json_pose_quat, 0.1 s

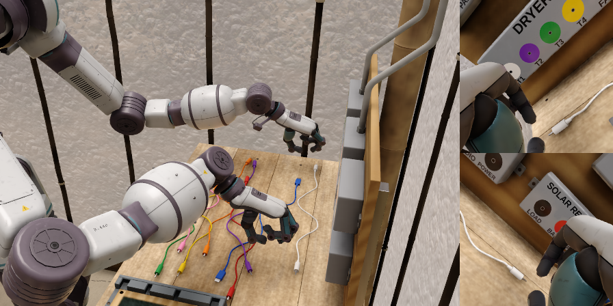R 696 -185 80, 15 -19 -97, 97 -15 18, 11, tips 24 36 133, 26 81 135, 8 55 93. L 844 294 59, 29 14 -95, -94 24 -25, 11, tips 24 -36 133, 26 -80 135, 9 -54 93. Base. Camera 602 -1046 872, -1 85 -52, 100 2 0
{"right": {"position": [0.696, -0.185, 0.080], "rotation": [0.122, 0.757, 0.641, -0.003], "gripper": 0.011, "thumb": [0.024, 0.036, 0.133], "index": [0.026, 0.081, 0.135], "middle": [0.008, 0.055, 0.093]}, "left": {"position": [0.844, 0.294, 0.059], "rotation": [0.157, -0.617, 0.770, -0.037], "gripper": 0.011, "thumb": [0.024, -0.036, 0.133], "index": [0.026, -0.080, 0.135], "middle": [0.009, -0.054, 0.093]}, "base": [0.000, 0.000, 0.000]}

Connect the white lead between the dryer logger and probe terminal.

{"right": {"position": [0.738, -0.203, 0.065], "rotation": [0.134, 0.780, 0.611, -0.020]}, "left": {"position": [0.864, 0.299, 0.049], "rotation": [0.170, -0.612, 0.771, -0.043], "index": [0.026, -0.081, 0.135]}}
